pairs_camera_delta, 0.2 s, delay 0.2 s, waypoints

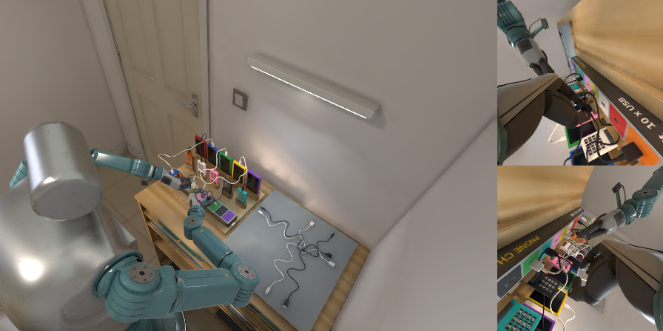R -171 120 1132, 59 -33 74, -77 -50 39, 11, tips 17 28 107, 18 65 108, 6 43 74. L -285 74 1222, 54 -5 84, -72 -55 43, 3, tips 15 -34 124, 16 -59 125, 6 -45 63. Base. Camera 1843, 9 -70 -71

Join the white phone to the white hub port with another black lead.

R: position x=-1 y=+4 z=+4 rotation rx=+0.2 ry=+0.2 rz=-0.1 grip=-1 thumb thumb_x=+0 thumb_y=+0 thumb_z=+0 index index_x=+0 index_y=+0 index_z=+0 middle middle_x=+0 middle_y=+0 middle_z=+0 | L: position x=+2 y=+2 z=+4 rotation rx=+1.7 ry=+1.0 rz=+0.3 grip=-2 thumb thumb_x=+3 thumb_y=-24 thumb_z=-10 index index_x=+5 index_y=+25 index_z=-11 middle middle_x=+0 middle_y=+0 middle_z=+0 | base forward=+0 left=+0 turn_left=+0.0
